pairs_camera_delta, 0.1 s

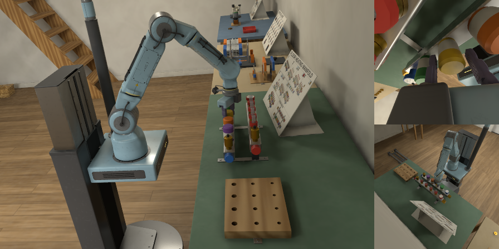R 193 -51 1527, 11 89 44, -59 41 -69, 51. Base. Camera 1591, -11 -89 -44

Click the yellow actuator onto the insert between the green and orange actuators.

position x=-4 y=-23 z=-11 rotation rx=+0.0 ry=-0.1 rz=+0.0 | base forward=+0 left=+0 turn_left=+0.0
